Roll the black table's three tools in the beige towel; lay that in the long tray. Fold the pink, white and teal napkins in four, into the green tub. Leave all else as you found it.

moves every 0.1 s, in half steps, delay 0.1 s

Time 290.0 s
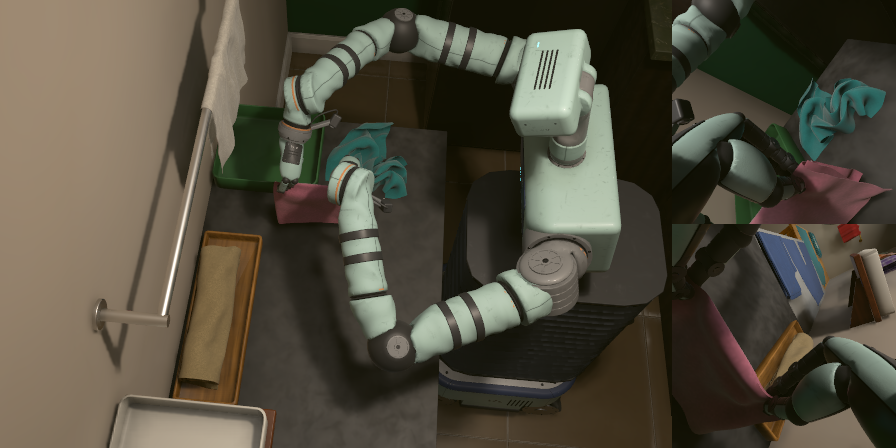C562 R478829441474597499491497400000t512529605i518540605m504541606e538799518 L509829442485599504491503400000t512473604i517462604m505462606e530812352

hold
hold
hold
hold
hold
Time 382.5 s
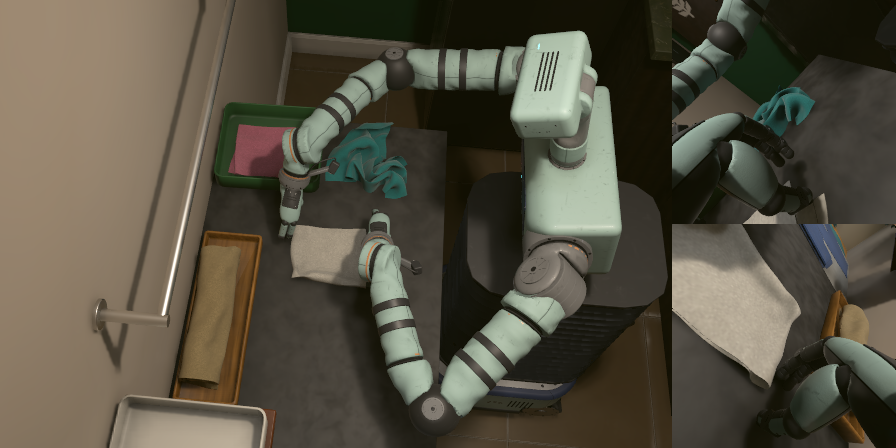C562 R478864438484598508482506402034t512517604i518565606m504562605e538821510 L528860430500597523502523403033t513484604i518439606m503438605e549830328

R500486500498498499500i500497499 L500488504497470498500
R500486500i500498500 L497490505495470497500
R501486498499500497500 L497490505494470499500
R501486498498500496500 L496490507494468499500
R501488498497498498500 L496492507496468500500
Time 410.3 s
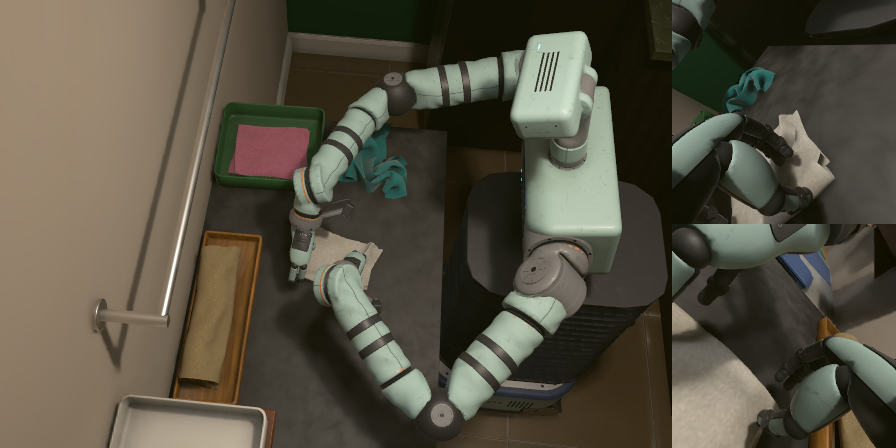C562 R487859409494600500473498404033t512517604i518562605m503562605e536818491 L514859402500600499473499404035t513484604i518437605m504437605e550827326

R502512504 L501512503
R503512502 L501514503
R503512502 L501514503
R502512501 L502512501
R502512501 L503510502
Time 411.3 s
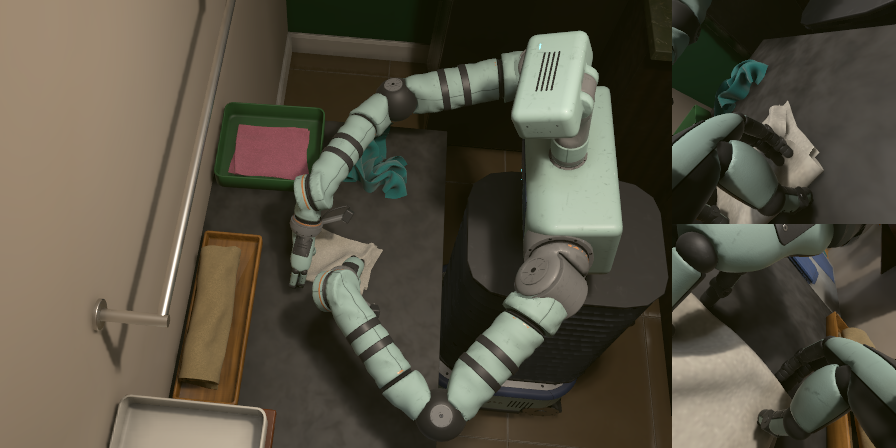C562 R487865409494600500473498404032t512518604i518562605m503562605e537822491 L514865403499600500473499404034t513484604i518438605m504437605e551830326

Rt502498501 Li500498501
Rt502497501 Lm499499501
Rt501501501i500498500m500498500 Lt500497500i500501501m500502501
Rt501504500i500496500m500495500 Lt500495500i500505500m500504500
Lt500495500m500505500
Rt501504500i500496500m500495500 Lt500495500i500506500m500505500
Rt501504500i500496500m500495500 Lt500496500m500505500
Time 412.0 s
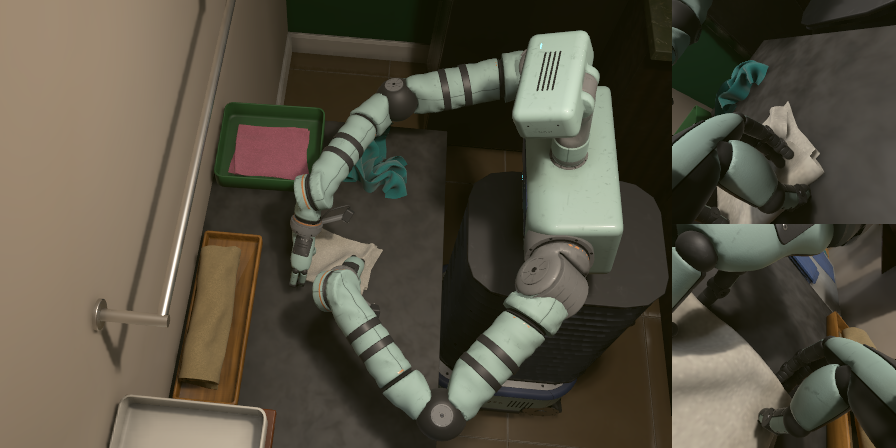C562 R487865409494600500473498404027t512519604i518559605m504559605e537822491 L514865403500600500473500404028t513481604i517440605m503440605e551831326

Ri500496500m500495500 Lt500496500i500505500m500505500
Rt501504500i500496500m500495500 Lt500496500i501506500m500505500
Rt501505500i500496500m500495500 Lt500496500i501506500m500505500
Ri500496500m500495500 Lt500496500i500506500m500505500
Rt501506500i500496500m500495500 Lt500495500i500501500m500505500
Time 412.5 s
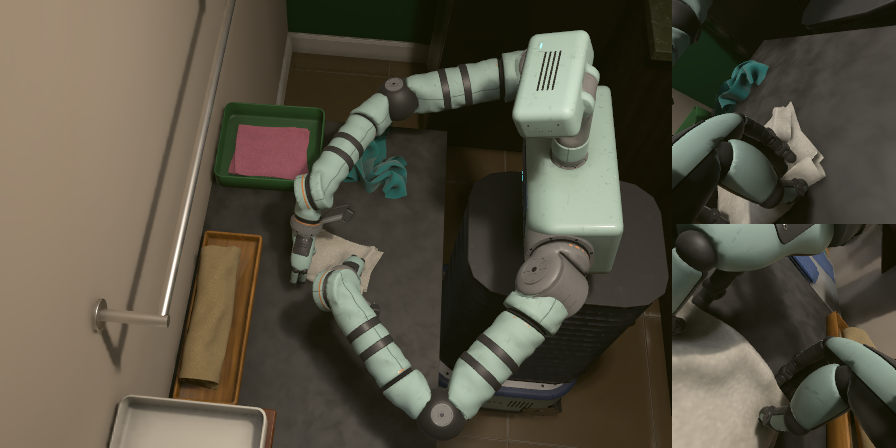C562 R487865409494600500473498404019t512521605i518553605m504552605e537822491 L514865403500600500473500404017t513476605i518445606m503447605e551831326

Rt501501500i500496500m500495500 Lt500495500m500506500
Ri500495500m500494500 Lt500494499m500506499
Ri500495500m500494499 Lt500493499m500502499
Ri500494500m500493499 Lt500495499i500503499m500503499
Ri500493500m500493499 Lt501491497i500507498m500504498
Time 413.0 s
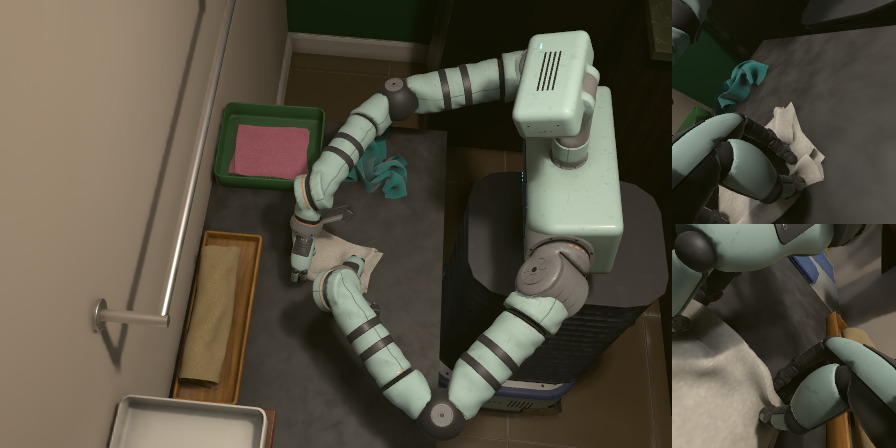C562 R487865409494600500473498404014t512521605i518549606m503546606e537822491 L514865403499600500473500404010t512472605i518447606m503452606e551831326

Ri500493499m500498499 Lt502486495i500510497m500506498
R501506503498500499500i500493498 Lt502484494i499510497m501507498
Rt501506499i499496499m500497499
Rt501513497i499494497m501494498
Rt502518495i499491496m501492497
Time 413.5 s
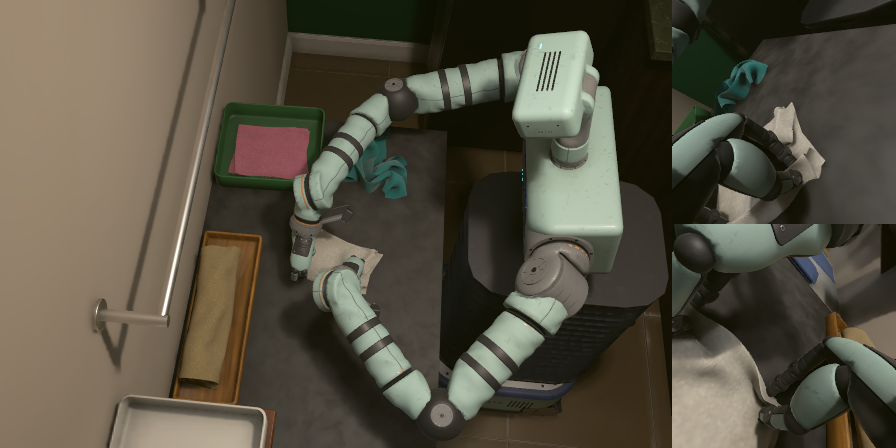C562 R487865409494600500473498404010t512521605i518542605m503543606e537822491 L513865403499600500473499404001t513467604i517454604m504453605e551831326

R502504501t502519494i499490495m501492496 Li500506498
hold
Rt501514496
hold
Lt501486495
Rt501514495i498491496 Lm500506498
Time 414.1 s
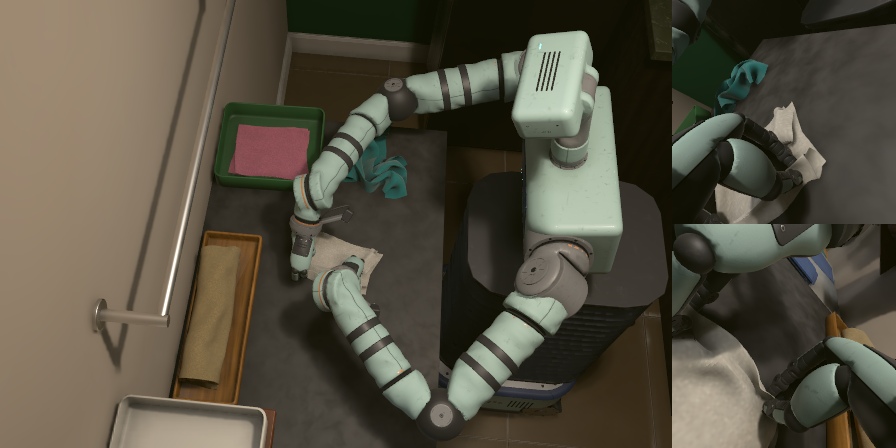C562 R487865409494600499473497404001t513527603i518540604m504541606e537822491 L513865403499600500473499404000t513467604i517454604m504453605e551831326

L503502499
R502496504 L503496499i500507497m500507497
R502488504 L500488500
R502480501i499490496m500493497 L502478501
R503470502 L503472502t501486494
R506466506501498503500t502514496 L504468505502498501500
R506468506500498504500t501516495i498489495m499492496 L506468506
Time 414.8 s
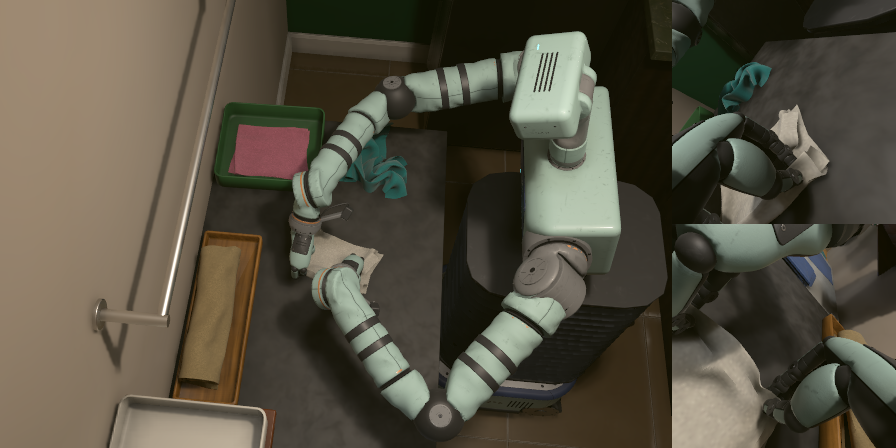C562 R487862409494600499473498404000t513527603i518540605m505540606e536820492 L513862403500600499473499404000t513466604i518454604m504455605e550828326

R505470507 L507470509503500502500
R506470510501500503500 L505470512504498500500
R505470512500498504500t502517495 L504472514504498500500
R505472512500498504500m502494497 L505472515503500502500
R506474513500498504500 L505472515503498502500
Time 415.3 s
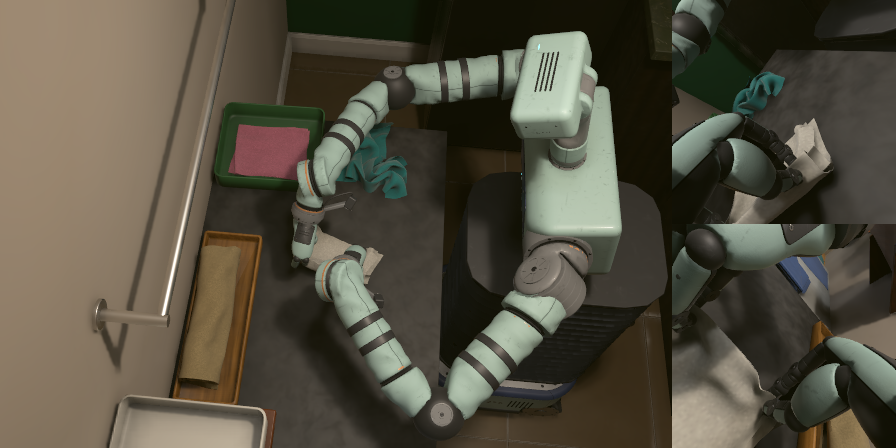C562 R487854411491600499475497403000t512527604i517539605m502538605e536816495 L514854405498600503475502403000t513466604i518453604m504455605e549825326

R505472515 L504472514
R504472514501498503500e498482511 L503474515501498503500e489500510
R502474513502498504500 L503474518502498504500
R501474514502496504500 L503474518502496504500
R502474517500496504500 L501474519501496503500
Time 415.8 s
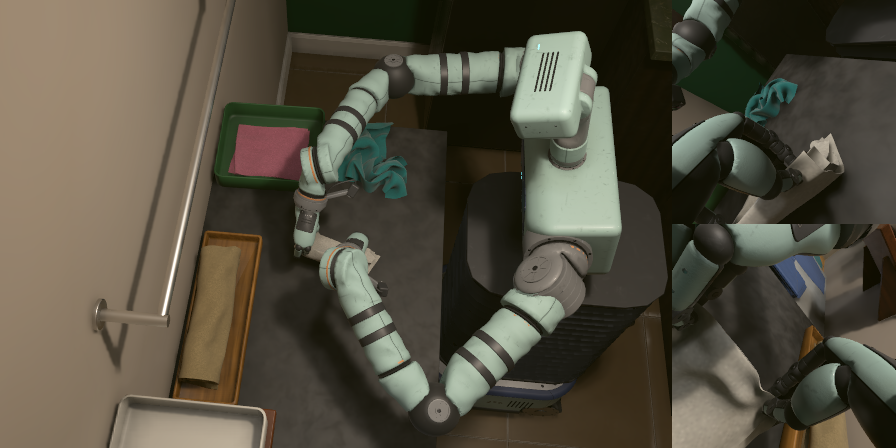C562 R488847414487599500476497403000t512527604i517540605m504539606e535812499 L514847409496600505476504403000t513466604i518453604m504455605e547823327

R502474517500498504500 L500474521501498503500
R501474519501498503500 L501476522501498503500
R501476519501496503500 L502476520501496503500
R501478519501496505500 L500478521501496503500
R499478518501498505500 L498478522500496504500
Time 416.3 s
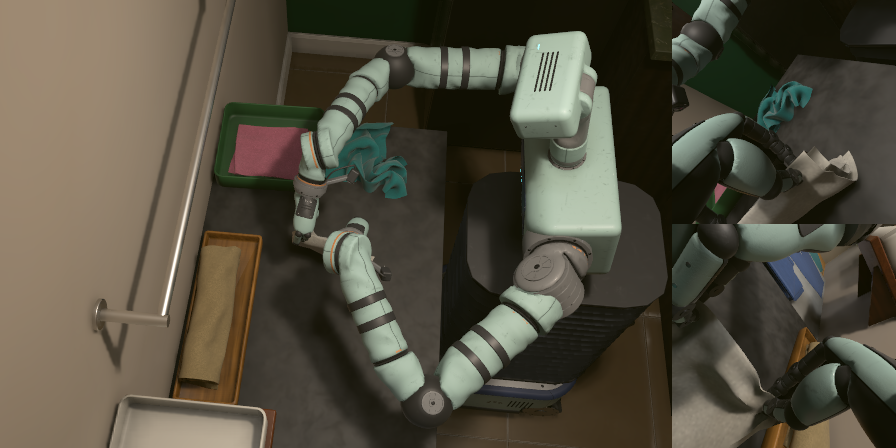C562 R487841418483599500480497402000t513527604i517540605m504539606e535809503 L514841414493600505479504402000t513466604i518453604m504455605e544820330

R498478520500498504500 L498478522501496505500
R498478520500496504500 L498478522502496504500
R497480521501496505500 L496480523501496503500
R495482520501496505500 L495482525500496504500
R492482521501496505500 L495480525501496505500
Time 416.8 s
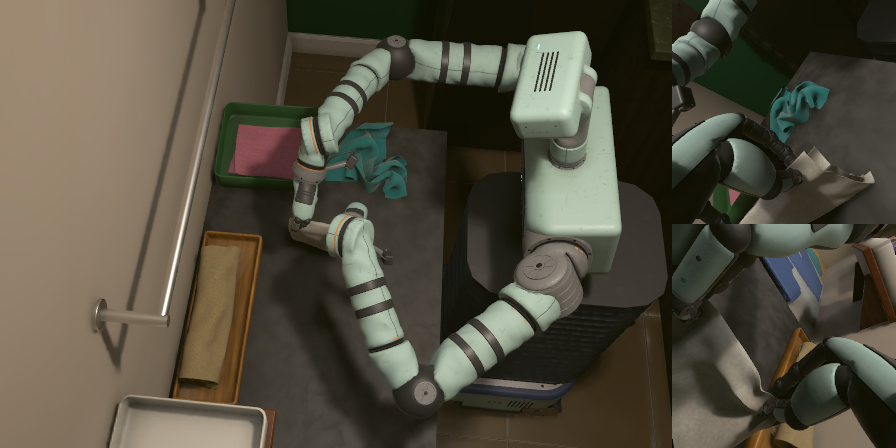C562 R485835423478598500483496402000t513528604i517540605m504539606e536807507 L512836420490599505483504402000t513466604i518453604m504455605e540817334

R492482521501498505500 L493482524
R493484519501498505500 L493484524501498503500
R493486519500496504500 L494486522500496504500
R494488518500496504500 L494486518
R497490512 L496490514501498503500
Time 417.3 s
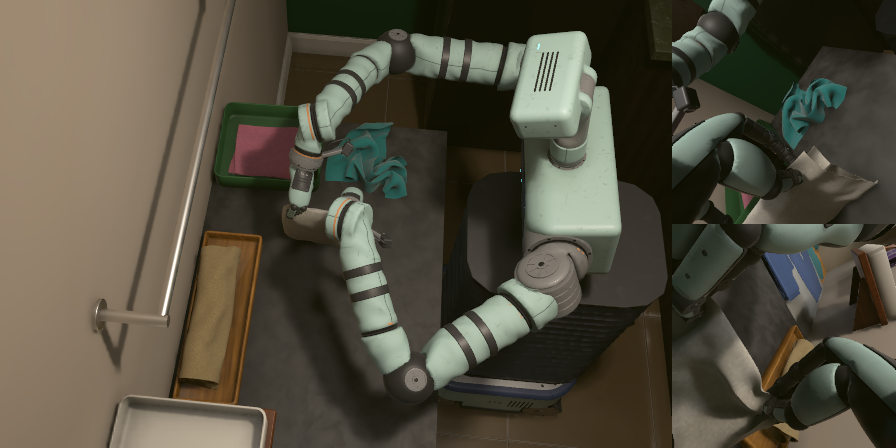C562 R483832428474597500486496401000t513528604i517540605m504539606e536806510 L510832426486599505486503401000t513466604i518453604m504455605e536815339

R500492507501500503500 L499492509
R501494503
hold
L502498501
hold
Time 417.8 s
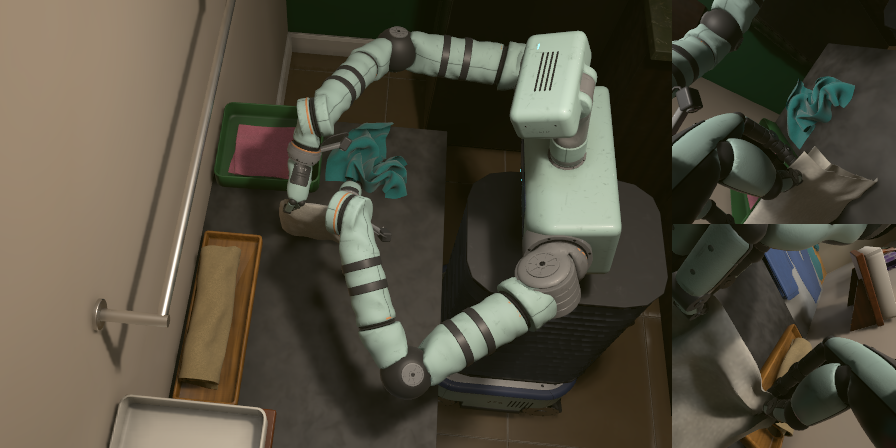C562 R482830430472596500487497401000t513528604i517540605m504539606e536805511 L509830428485599506487504401000t513466604i518453604m504455605e535815341

hold
hold
R503498502
hold
hold
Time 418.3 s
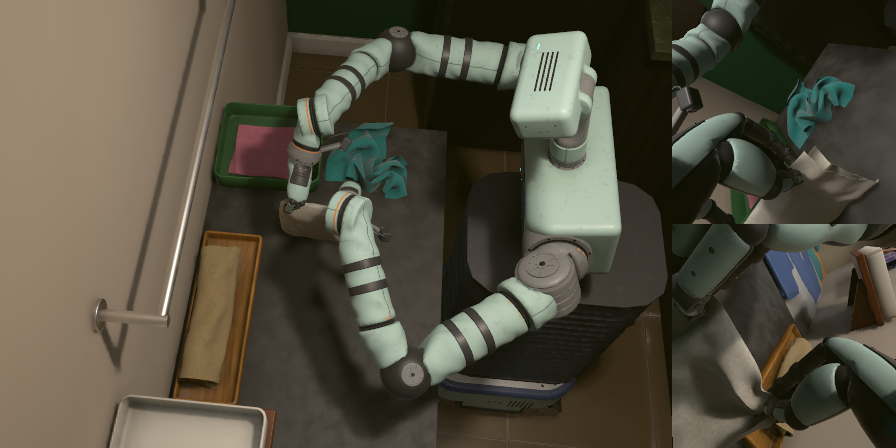C562 R482831430472596500487497401000t513528604i517540605m504539606e536805511 L509831428485599506487504401000t513466604i518453604m504455605e535815341

hold
hold
hold
R494488515499500502500 L494488515499500502500
R483478529500498504500 L485480530500498504500
R474472545501498505500 L475472546501498505500
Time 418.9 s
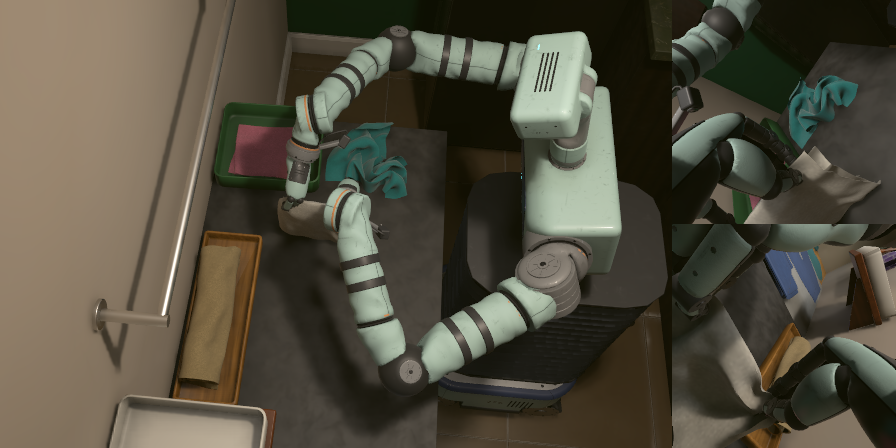C562 R480829432471596500487496401000t513528604i517540605m504539606e536805511 L507829430484599505487503401000t513466604i518453604m504455605e534814342

R468470555502500508500 L467468557501498505500
R466472561501500510500 L465472563500498507500
R464480565501498510500 L466478566501498510500
R465488563500498507500 L466486566502498508500
R465494563500498507500 L466494566502498508500
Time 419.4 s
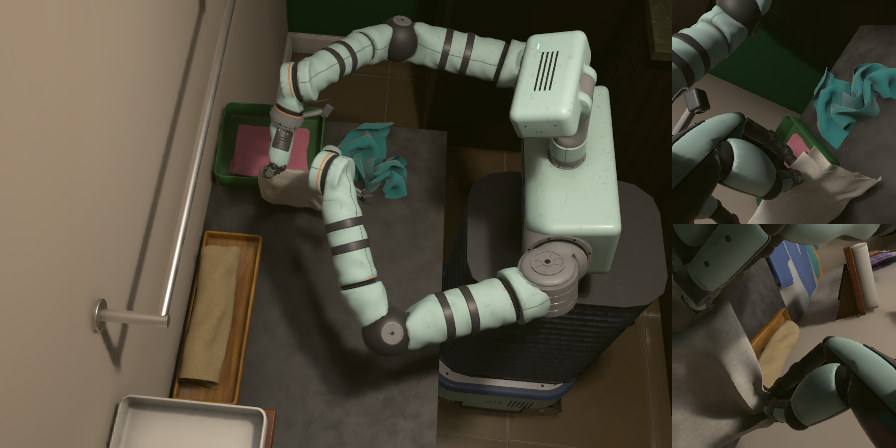C562 R470823447464593500489496401000t513527604i517540605m504539606e538804516 L497823446479598505489503401000t513466604i518453604m504455605e527810357

R464498565500498507500 L465498568500498507500
R467500564501498505500 L465498568500496507500
R469500565503498506500 L467498569503496506500
R470500566502498508500 L471500569502498508500
R476502569500500507500 L476502572502498508500
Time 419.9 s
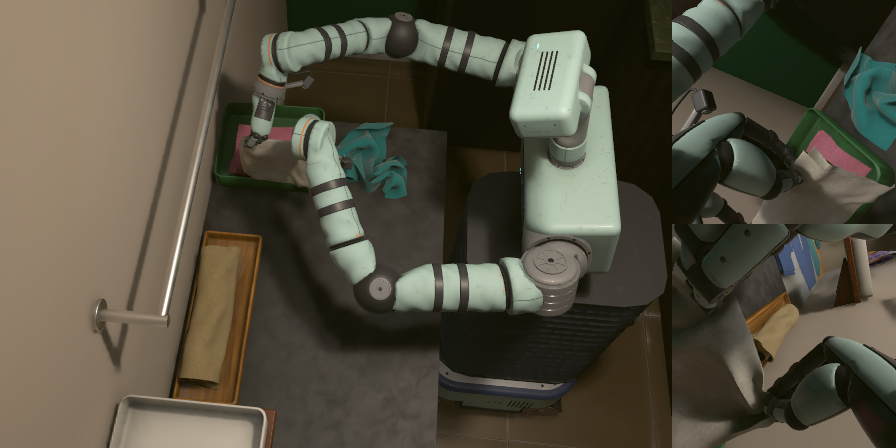C562 R460824466459591500492497400000t513528604i517540605m504539606e539805520 L487824464475597505491503400000t513466604i518453604m504455605e524808377

R482504570500500507500 L483504573500496507500
R489514570 L490512573501498505500
R495522567501500503500 L494522569
R499528557e508512518 L498526559502500504500
R499526548501500503500e507510516 L499528548501498505500
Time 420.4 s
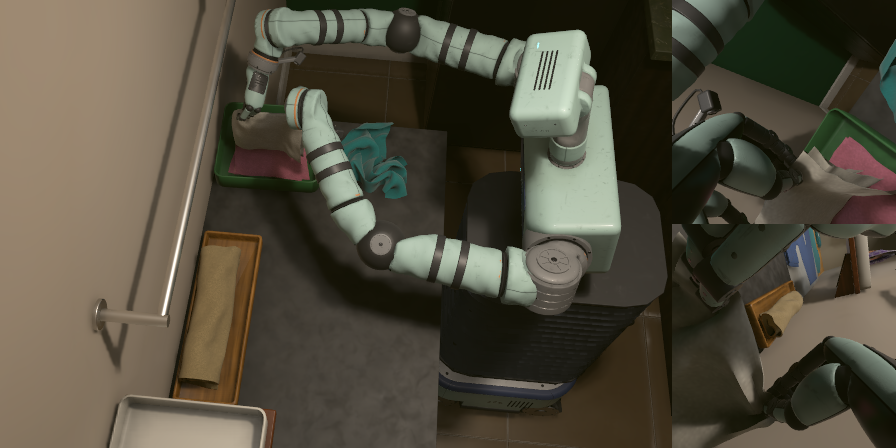C562 R455828485455589500493496400000t513527604i517540605m504539606e541808526 L482828484472596505492503400000t513466604i518453604m504455605e526807397

R501522533 L503522534
R504514521 L504514521
R504506509 L504506509
hold
hold
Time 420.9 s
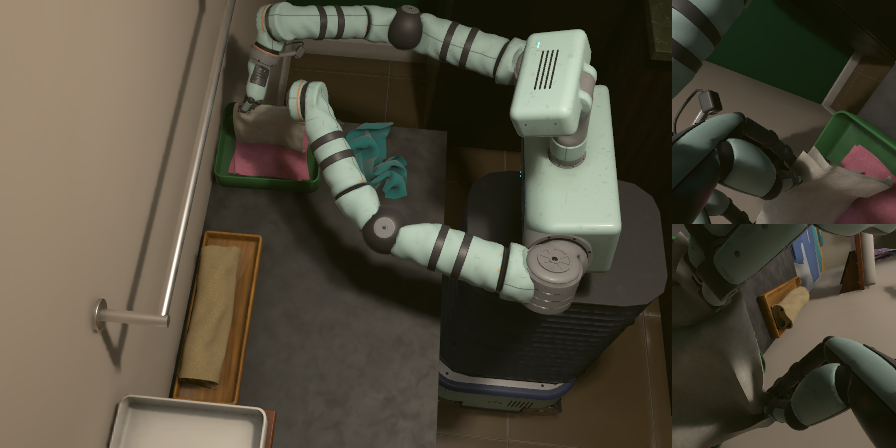C562 R455833492454589500493496400000t513528604i517540605m504539606e543811530 L482833492470595505493503400000t513466604i518453604m504455605e528808405

hold
hold
hold
R502496497 L505496496
R503496495 L504496493
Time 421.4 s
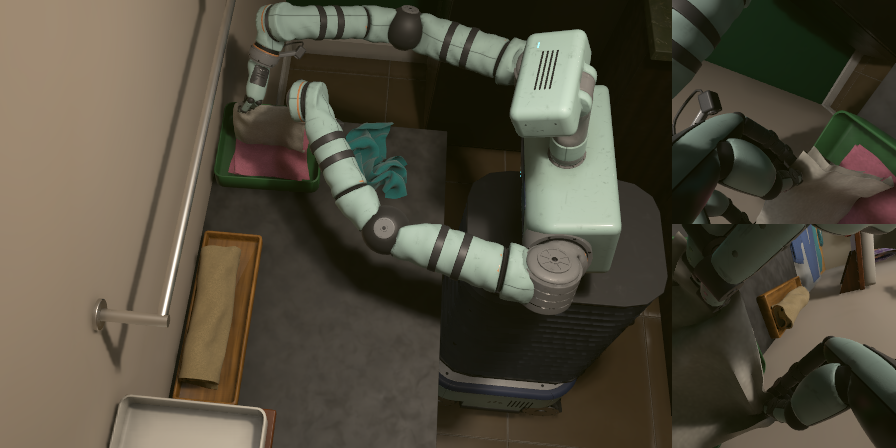C562 R455833492455589500493496400000t513527604i517540605m504539606e543811530 L482833492469595505493503400000t513466604i518453604m504455605e528808405

hold
hold
L504496498
hold
hold
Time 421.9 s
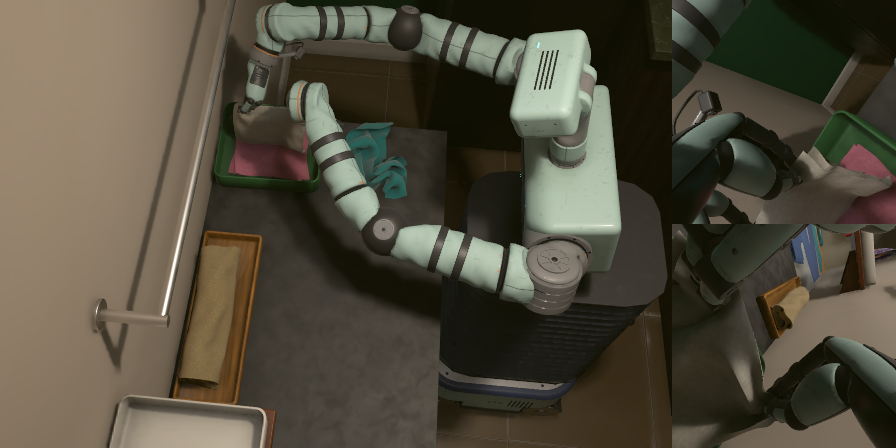C562 R455833492455589500493496400000t513527604i517540605m504539606e543811530 L482833491469595505493503400000t513466604i518453604m504455605e528808405

hold
hold
hold
R503492502506498501500 L504492505507498500500
R504490509512494500500 L505488515512494500500
R505490512519490499500 L506490522518490501500
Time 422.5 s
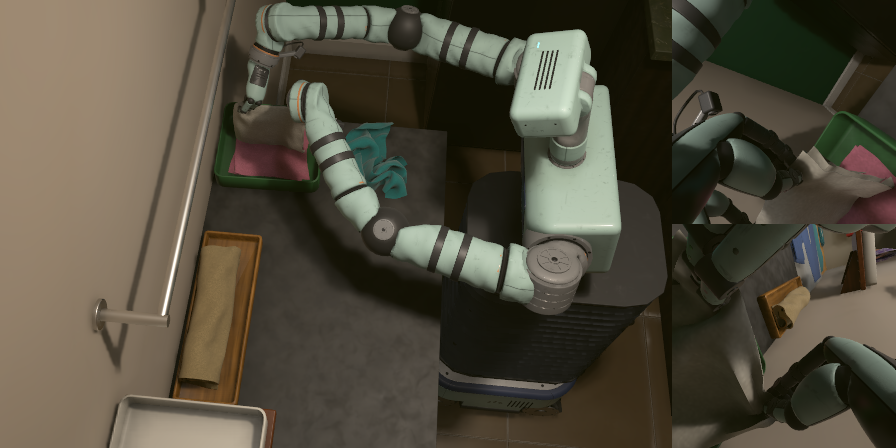C562 R455833492454589501493498400000t513527604i517540605m504539606e543810530 L482833492470595507493505400000t513466604i518453604m504455605e528809405

R506492513523486500500 L505492526523488500500
R506498510522486499500 L504498521522486499500
R505502507519488499500 L503502518518488501500
R504504505515490502500 L505504512515490502500
R504502500511494502500m500493496 L505502507511494502500
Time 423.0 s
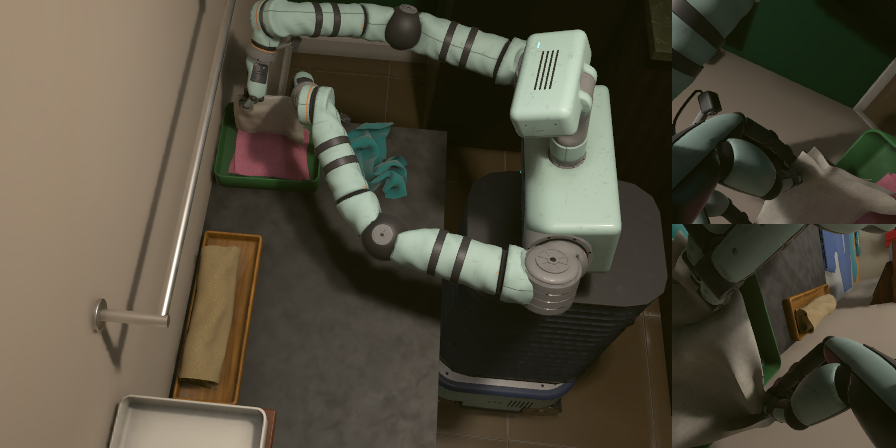C562 R455832496454588512505516401000t513527604i517539605m504539606e541806526 L482832499468593520505522403000t513466604i518453604m504455605e528813404

R504500498 L503500502506496501500
R504498498
hold
R504496498500498500500
hold
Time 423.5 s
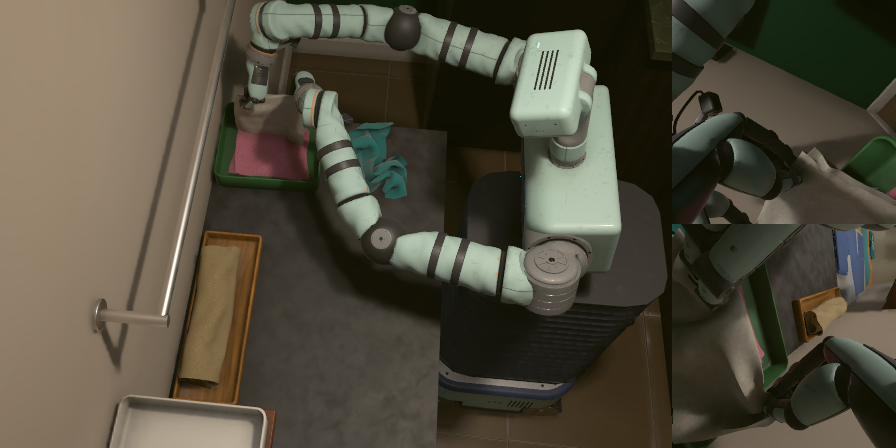C562 R455833497453587515507520402000t513527604i517539605m504539606e541806526 L482833500467591524508528404000t513466604i518453604m504455605e528815403

hold
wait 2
R503492499502500501500 L504492498
R504488500 L503488499503500499500
R504484500503500499500 L503484502
R504482500504498500500 L503482502503498499500
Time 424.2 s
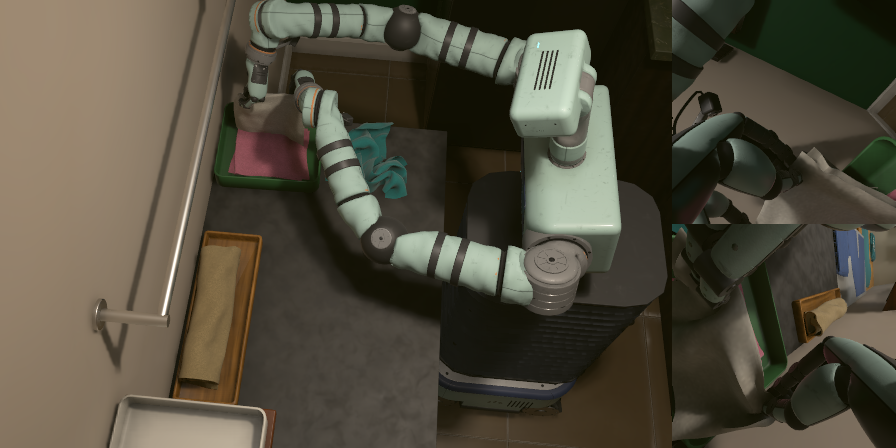C562 R455832497453587515508521403000t513527604i517539605m504539606e541805525 L482832501467591524508528404000t513466604i518453604m504455605e528815403

R504482500 L503482502504498500500
R504484500503498502500 L503482502
R504486500 L504486500502498501500
R504490500 L503490499
hold
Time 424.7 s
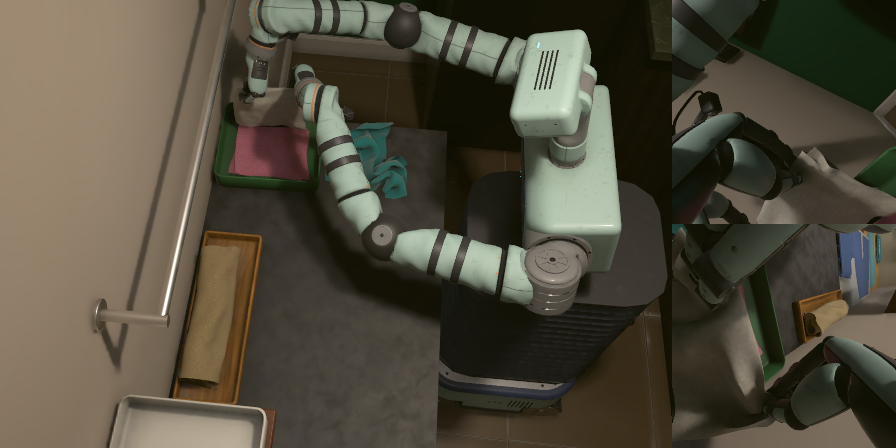C562 R455829498452586517510524403000t513527604i517539605m504539606e541803525 L483829502467591526509530405000t513466604i518453604m504455605e528813404

R504496498 L504494498
hold
hold
hold
hold
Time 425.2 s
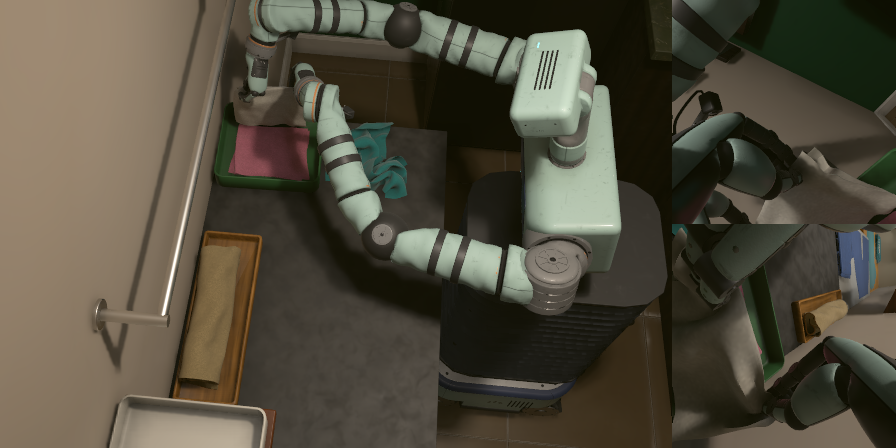C562 R455828498452586517509524403000t513527604i517539605m504539606e541802525 L482828502467591526509531405000t513466604i518453604m504455605e528813405

R504496498
R504498498 L502498497
R503508495503502499500 L503508495502502501500
R502518492 L503518490
R503528488503502499500 L500528484503502499500
R500534484503504502500 L500534479504504500500
R500534479503504502500 L501534475504506500500
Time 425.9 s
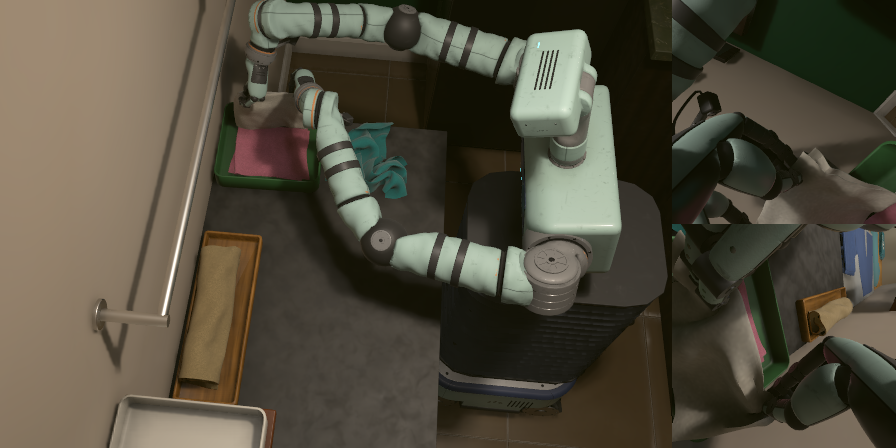C562 R455833497453586519508525404000t513527604i517539605m504539606e540805524 L482832501467590527508532406000t513466604i518453604m504455605e528816402

R501530475502504501500 L501530470503506499500
R502528473500506500500 L502528469500506500500
R502528473500506500500 L501528466
R502526473498506499500 L501528466498506499500
R501526470496504500500 L501526463496506500500
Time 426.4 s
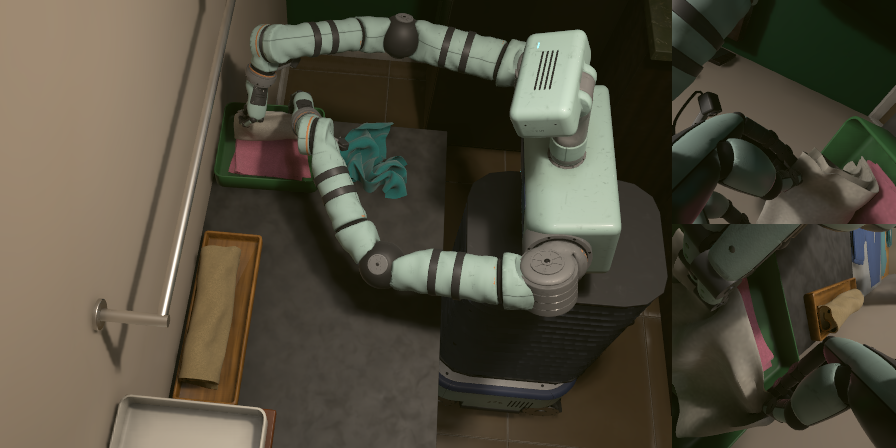C562 R454842491454586522503527404000t513527604i517539605m504539606e540810523 L482842493468590531504534406000t513466604i518453604m504455605e527825394

R502524469495504501500 L502524464496506500500
R502522469495506501500 L501524466494506499500
R503522472490506501500 L501524466488506500500
R502522473486506501500 L501522466486506501500
R501520475486504501500 L502518469486506501500
